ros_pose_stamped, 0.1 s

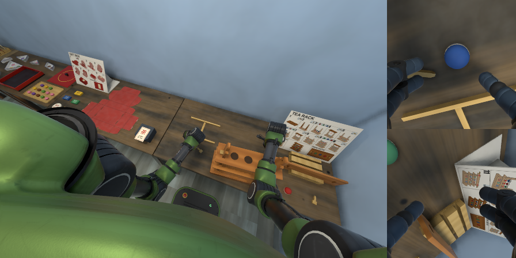R 602 -353 920, 42 -42 -80, 83 -19 53, 66, tips 0 -42 145, 12 40 146, -12 41 146. L 456 174 844, -1 -3 -100, 45 89 -3, 65, tips 0 42 145, 12 -41 147, -12 -41 146. Base. Camera 97 22 1720, 48 17 -86, 33 -94 0
right_pose: {position: {x: 0.6016, y: -0.3527, z: 0.9202}, orientation: {x: 0.769, y: 0.558, z: 0.050, w: 0.309}}
right_gripper: {position: 0.0656}
right_thumb: {thumb_x: 0.0000, thumb_y: -0.0420, thumb_z: 0.1452}
right_index: {index_x: 0.0115, index_y: 0.0404, index_z: 0.1463}
right_middle: {middle_x: -0.0115, middle_y: 0.0411, middle_z: 0.1463}
left_pose: {position: {x: 0.4564, y: 0.1745, z: 0.8439}, orientation: {x: -0.232, y: -0.973, z: 0.014, w: 0.002}}
left_gripper: {position: 0.0652}
left_thumb: {thumb_x: 0.0000, thumb_y: 0.0416, thumb_z: 0.1452}
left_index: {index_x: 0.0115, index_y: -0.0407, index_z: 0.1465}
left_middle: {middle_x: -0.0115, middle_y: -0.0407, middle_z: 0.1464}
base: {forward: 0.0000, left: 0.0000, turn_left: 0.000}

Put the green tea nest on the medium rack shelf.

right_pose: {position: {x: 0.6076, y: -0.3425, z: 0.9007}, orientation: {x: 0.675, y: 0.692, z: 0.031, w: 0.255}}
right_gripper: {position: 0.0661}
right_thumb: {thumb_x: 0.0000, thumb_y: -0.0417, thumb_z: 0.1451}
right_index: {index_x: 0.0115, index_y: 0.0407, index_z: 0.1463}
right_middle: {middle_x: -0.0115, middle_y: 0.0417, middle_z: 0.1465}
left_gripper: {position: 0.0654}
left_thumb: {thumb_x: 0.0000, thumb_y: 0.0419, thumb_z: 0.1452}
left_index: {index_x: 0.0115, index_y: -0.0406, index_z: 0.1466}
left_middle: {middle_x: -0.0115, middle_y: -0.0406, middle_z: 0.1468}
base: {forward: 0.0001, left: 0.0002, turn_left: 0.000}
